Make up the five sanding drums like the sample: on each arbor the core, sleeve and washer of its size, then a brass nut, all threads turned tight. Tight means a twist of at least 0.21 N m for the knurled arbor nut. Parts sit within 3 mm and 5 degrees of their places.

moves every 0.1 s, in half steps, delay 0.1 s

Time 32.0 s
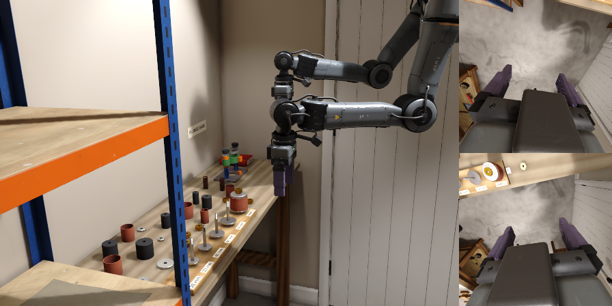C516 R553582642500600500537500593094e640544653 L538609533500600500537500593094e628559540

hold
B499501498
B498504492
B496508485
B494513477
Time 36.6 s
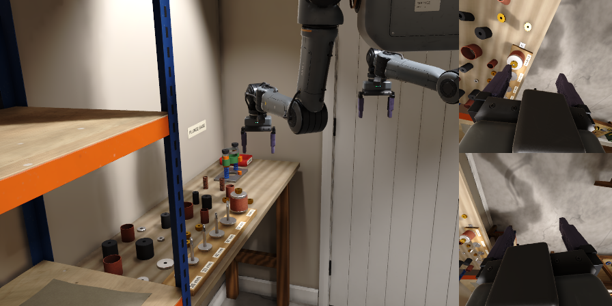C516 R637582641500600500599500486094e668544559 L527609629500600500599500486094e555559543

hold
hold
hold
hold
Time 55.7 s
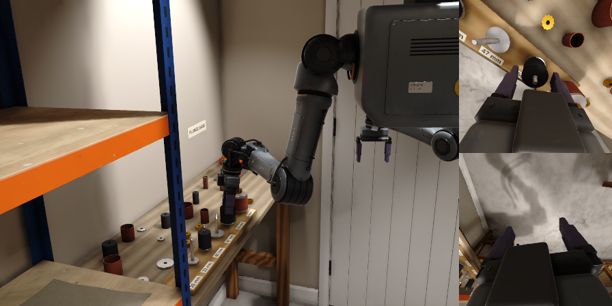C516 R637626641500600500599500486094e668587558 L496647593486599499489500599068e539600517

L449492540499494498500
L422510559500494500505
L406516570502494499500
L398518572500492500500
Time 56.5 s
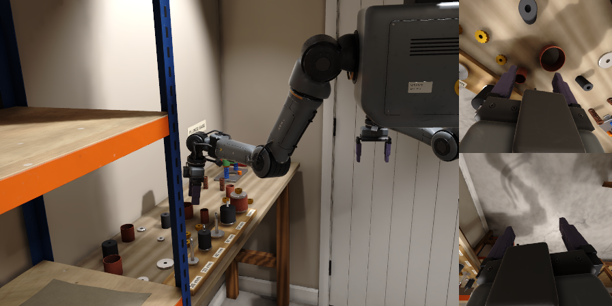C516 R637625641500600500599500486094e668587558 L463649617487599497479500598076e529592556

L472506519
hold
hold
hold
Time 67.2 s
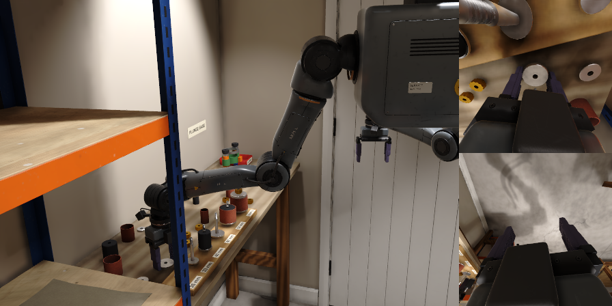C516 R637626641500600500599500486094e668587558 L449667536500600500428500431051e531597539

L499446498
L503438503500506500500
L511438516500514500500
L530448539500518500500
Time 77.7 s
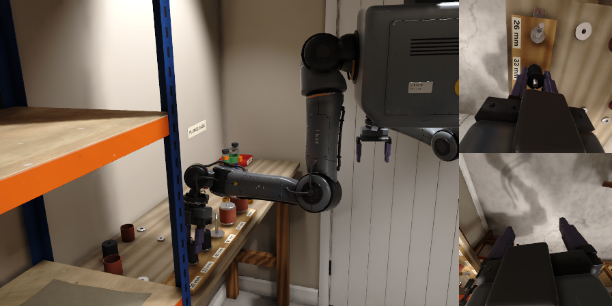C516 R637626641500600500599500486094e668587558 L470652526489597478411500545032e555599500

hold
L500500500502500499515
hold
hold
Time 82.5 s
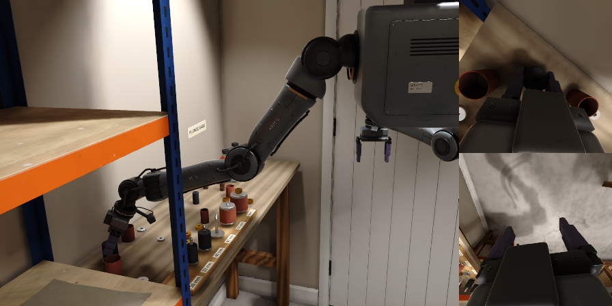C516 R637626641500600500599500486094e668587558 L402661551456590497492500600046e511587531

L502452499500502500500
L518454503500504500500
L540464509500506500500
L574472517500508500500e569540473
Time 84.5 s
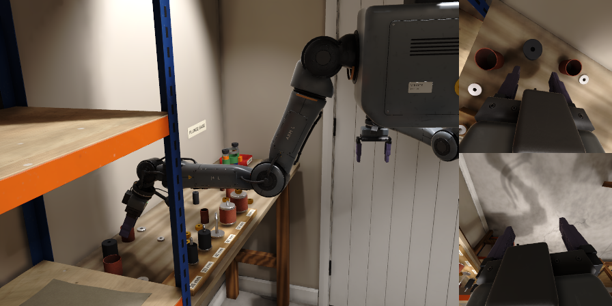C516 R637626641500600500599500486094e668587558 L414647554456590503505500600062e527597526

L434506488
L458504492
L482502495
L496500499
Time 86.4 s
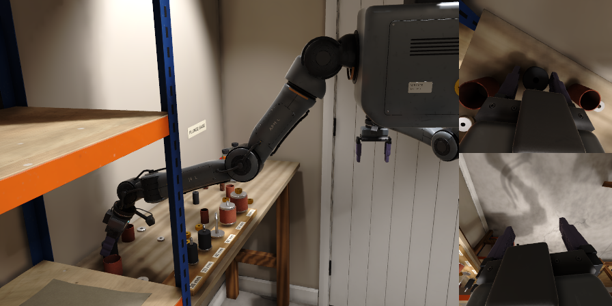C516 R637626641500600500599500486094e668587558 L401661552456590503507500600054e510587530

hold
hold
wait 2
L500474500
L502450501500502500500
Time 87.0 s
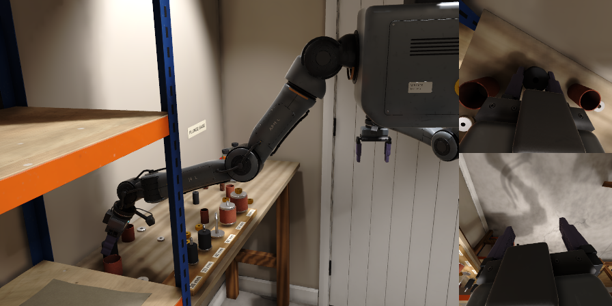C516 R637626641500600500599500486094e668587558 L402661552456590503507500600046e510587530

L516452506
L538464509500502500500
L573472514500504500500
L601472518499506498500
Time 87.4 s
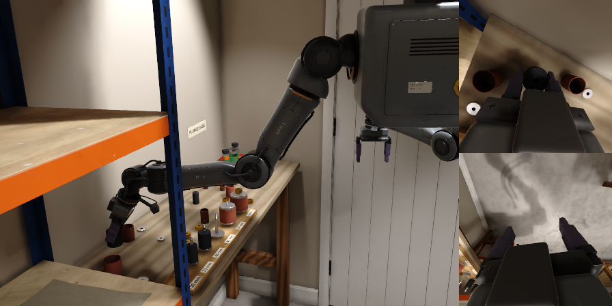C516 R637626641500600500599500486094e668587558 L410650554456590504509500600046e522594527

L615472522499506498500
L618470525500506500500
L620470525500506500500
L620470523500506500500
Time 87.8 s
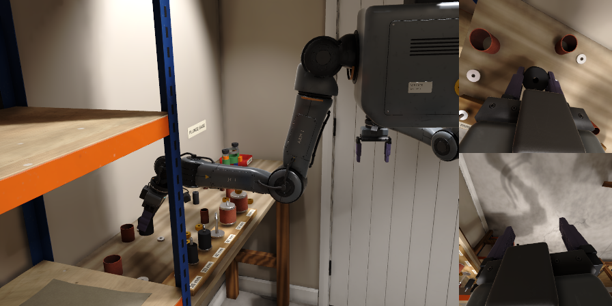C516 R637626641500600500599500486094e668587558 L437643559456590506514500599046e544602522

L618470525500506500500
L618470525500506500500
L618470523499506498500
L616470524499506498500
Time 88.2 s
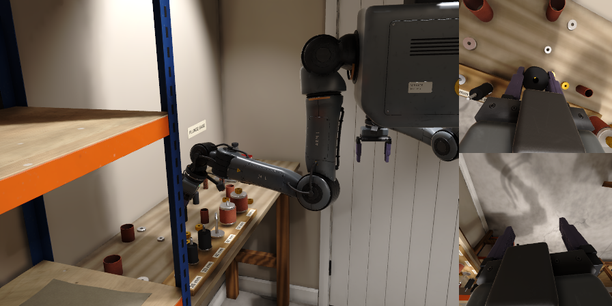C516 R637626641500600500599500486094e668587558 L460637564456590508518500598046e557603512

L607472522500506500500
L594478520
L563494515
L531510507499502498500
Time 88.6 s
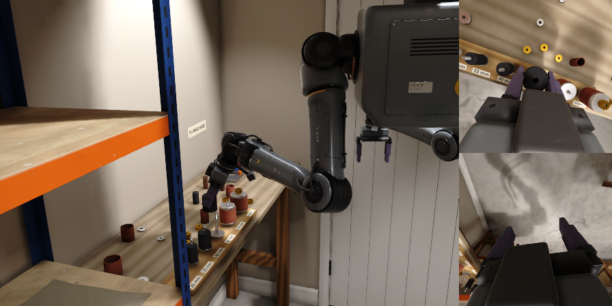C516 R637626641500600500599500486094e668587558 L483631568457590509521500598046e558596491

L514510504
hold
hold
hold
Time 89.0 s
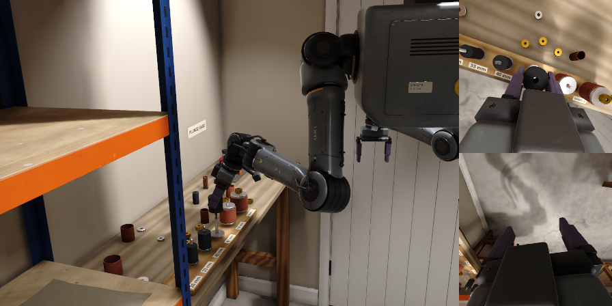C516 R637626641500600500599500486094e668587558 L486633569457590509521500598046e556594487

L500510500
L500522500
L500538500
L500550500
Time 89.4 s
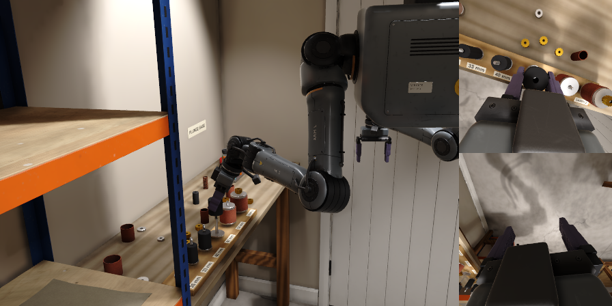C516 R637626641500600500599500486094e668587558 L485636569457590509521500598046e556594487

L500562500e498496492
L500566500
L500552500
L500534500
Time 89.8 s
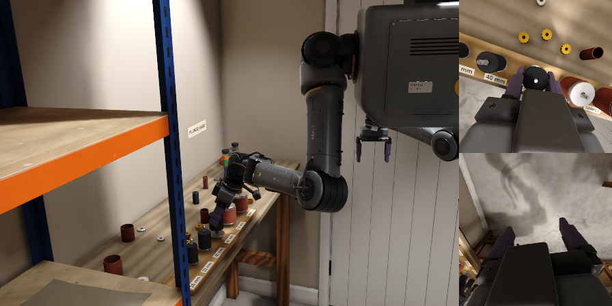C516 R637626641500600500599500486094e668587558 L485650569457590509521500598046e554593486

L500516500
hold
hold
L500500500500500500515
hold
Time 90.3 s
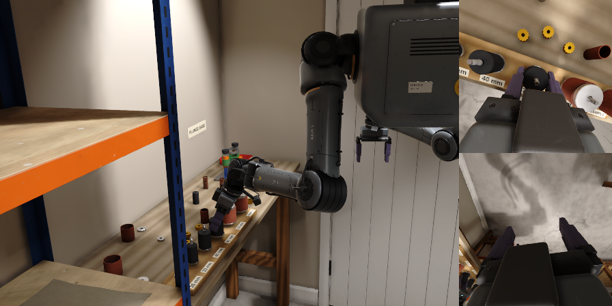C516 R637626641500600500599500486094e668587558 L485653569457590509521500598046e554593486

hold
hold
hold
hold
L500486500
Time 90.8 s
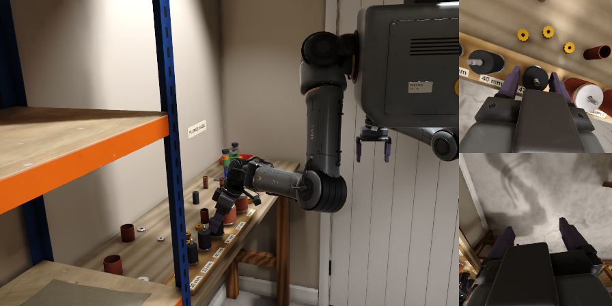C516 R637626641500600500599500486094e668587558 L485653569457590509521500598061e554593486

L500460500
L497446497500496500500
L489448493499488498500
L468466483501482496500
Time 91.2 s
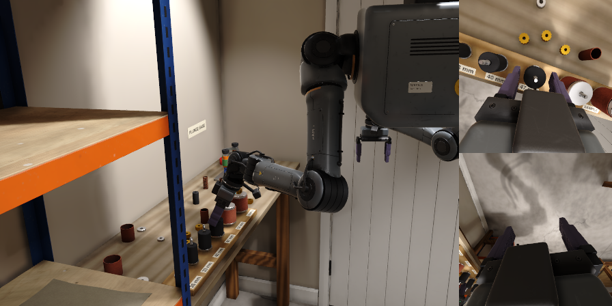C516 R637626641500600500599500486094e668587558 L485646569457590509520500598061e554593486

L440490468500478494500
L421508451498472492503
L403512441498468494500
L393512436500466494500
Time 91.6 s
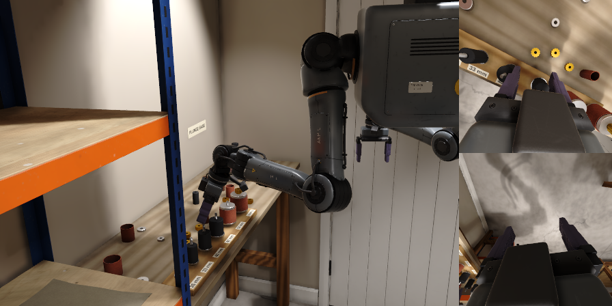C516 R637625641500600500599500486094e668587558 L473642562461592501503500600061e559599497

L393512436502466491500
L394512438500464494505
L392512438500464494500
L391510437502464493500
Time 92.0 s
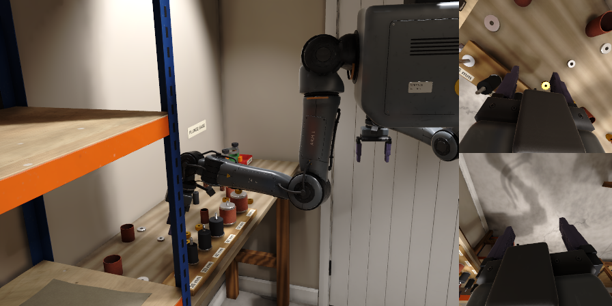C516 R637625641500600500599500486094e668587558 L447646546468594491474500596066e544601515

L394510438502466493500
L394510440503466495500
L394510440503466495500
L407506448501470496503
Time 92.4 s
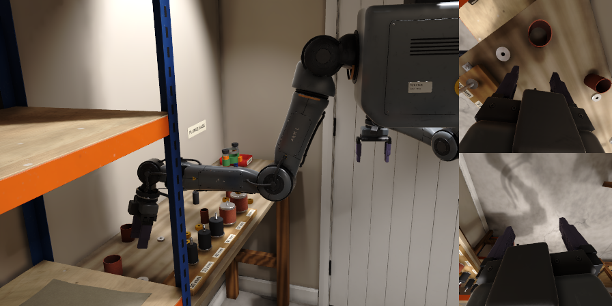C516 R637626641500600500599500486094e668587558 L427648534476596487452500588066e528597521

L431502464501478498500
L460502479502486499500
L484502490
hold
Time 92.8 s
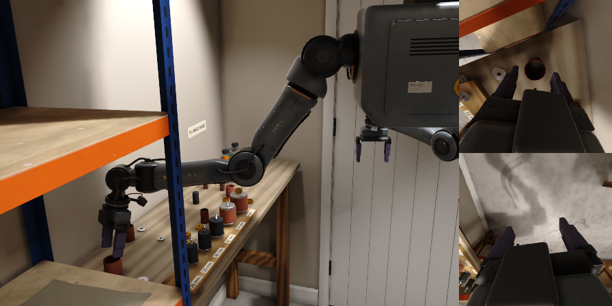C516 R637626641500600500599500486094e668587558 L412650526482597486437500578069e511588525

hold
hold
hold
hold
L500526500
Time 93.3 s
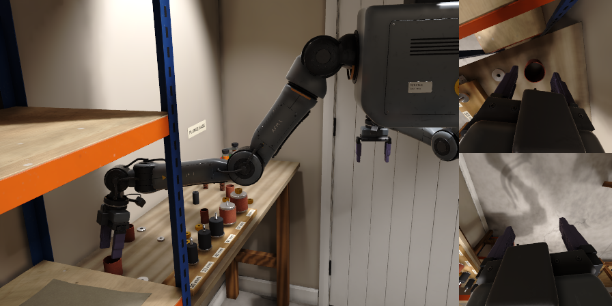C516 R637626641500600500599500486094e668587558 L411650526481597485437500578069e511588525

L500552500
L500554500
L500542500
L500522500
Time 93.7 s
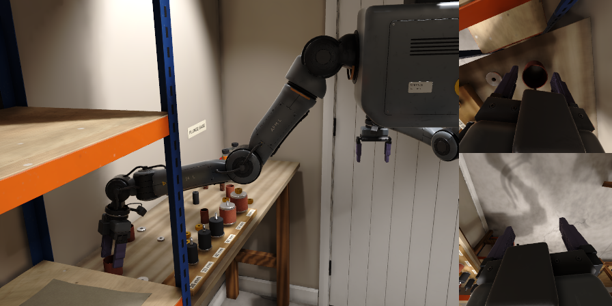C516 R637626641500600500599500486094e668587558 L411658526482597485437500578069e510587526

L500506500
hold
L500500500500500500474
hold
hold
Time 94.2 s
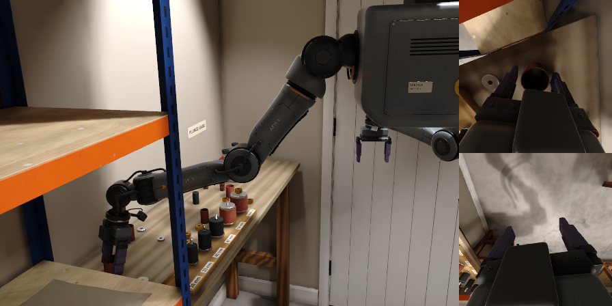C516 R637626641500600500599500486094e668587558 L411661526481597485437500578069e509586527

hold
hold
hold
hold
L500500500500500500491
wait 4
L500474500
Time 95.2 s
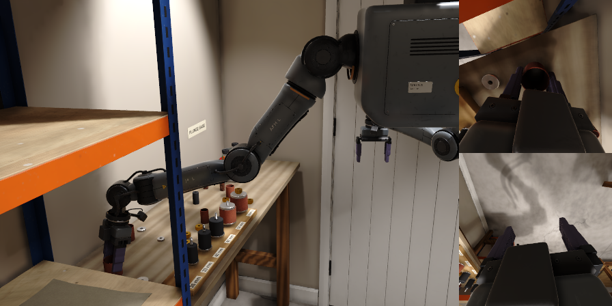C516 R637626641500600500599500486094e668587558 L412662526481597485437500578050e509586527

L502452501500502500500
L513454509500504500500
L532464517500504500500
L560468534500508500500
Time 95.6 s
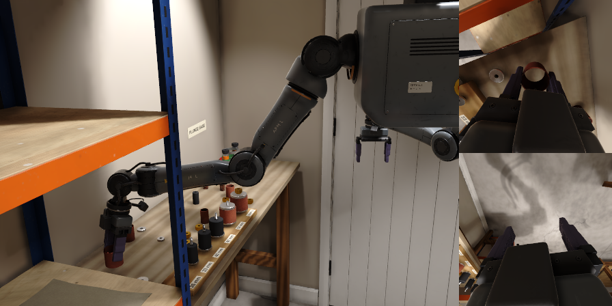C516 R637626641500600500599500486094e668587558 L414653527481597486439499579051e512589525

L585470548499510498500
L598470556499510498500
L601468559500512500500
L603468559500512500500
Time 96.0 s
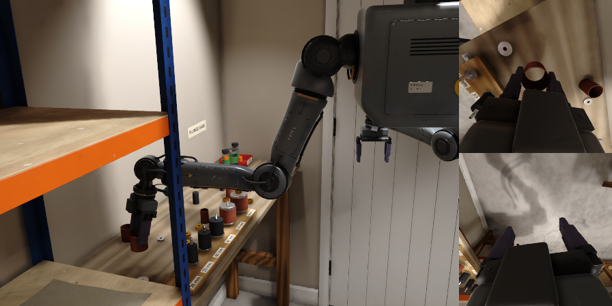C516 R637626641500600500599500486094e668587558 L433645538479597487445500583050e528597522

L603468557499510498500
L601466559499510498500e552510466
L601466559499512498500
L603466559499512498500
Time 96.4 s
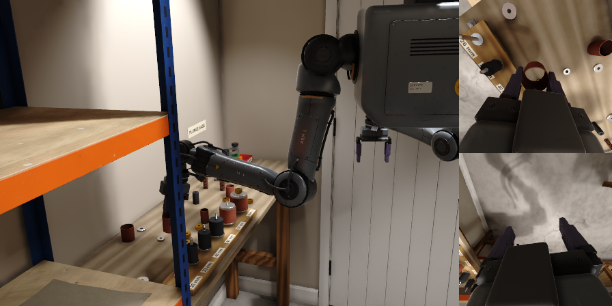C516 R637626641500600500599500486094e668587558 L455637551478597488452500588050e542601513

L601468559500512500500
L599476558502510499500
L593486553501510498500
L568504540499508498500
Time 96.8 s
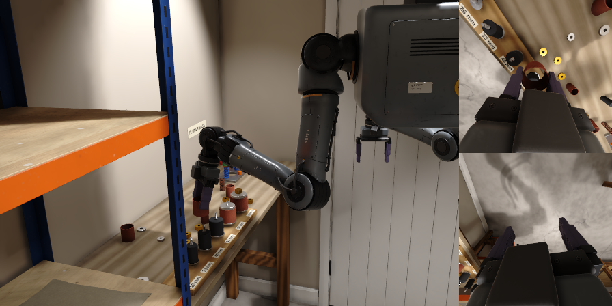C516 R637626641500600500599500486094e668587558 L480631565477597491461500592050e549600503

L541522525
L518536511
L506544505
L502530501
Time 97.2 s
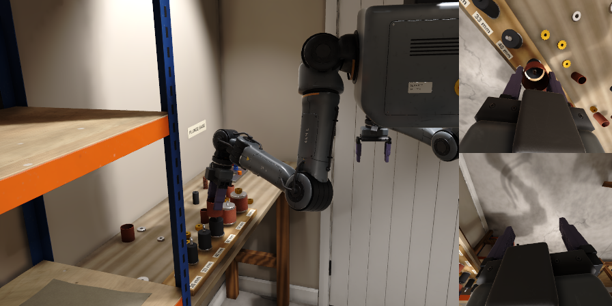C516 R637626641500600500599500486094e668587558 L486637568478597491462500593050e549599501

L500508500
hold
hold
L500506500
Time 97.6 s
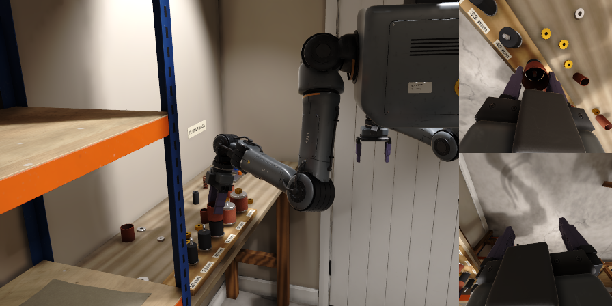C516 R637626641500600500599500486094e668587558 L486639568478597491462500593050e550599501

L500512500
L500514500
L500514500
hold
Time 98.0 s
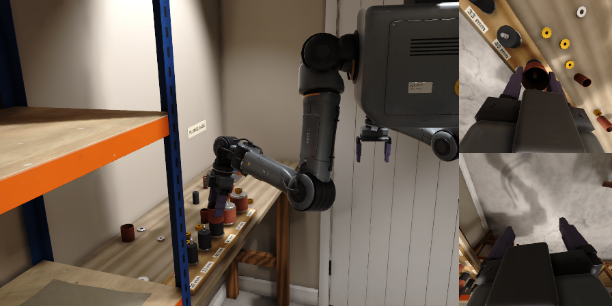C516 R637626641500600500599500486094e668587558 L486641569478597491462500593050e551599501

hold
hold
L498526501
L498550501
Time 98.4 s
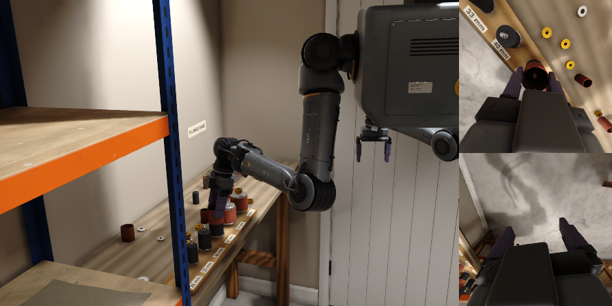C516 R637626641500600500599500486094e668587558 L486643569478597491462500593050e551599501

L500550500
L499538498
L498522501
hold
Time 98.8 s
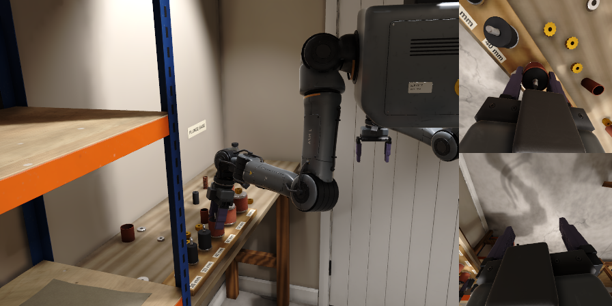C516 R637626641500600500599500486094e668587558 L486652569477597491462500593051e553600502

hold
L499504498
L499504498500502500515
hold
hold
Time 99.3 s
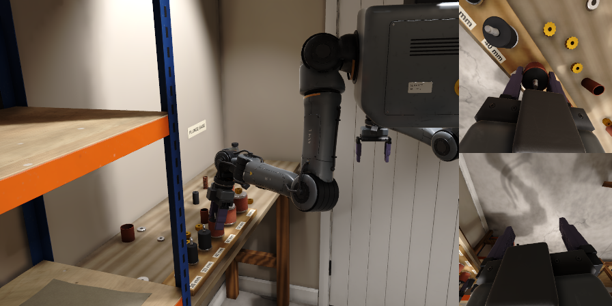C516 R637626641500600500599500486094e668587558 L486652569477597491463500593050e553600501

hold
hold
hold
L499494502
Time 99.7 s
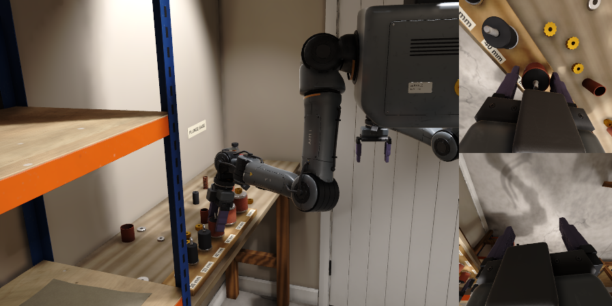C516 R637626641500600500599500486094e668587558 L486653568477597491463500593065e553600502

L498472501
L498450501500502500500
L490448501499504502500
L474462504499508502500
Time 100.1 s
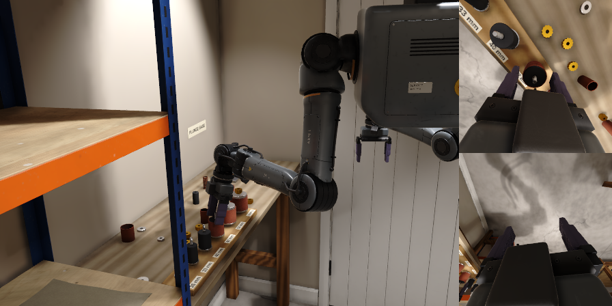C516 R637626641500600500599500486094e668587558 L486646569477597491464500593065e552600501

L440484508499512504500
L408502513498516507500
L388510517497518509500
L378510518498518509497
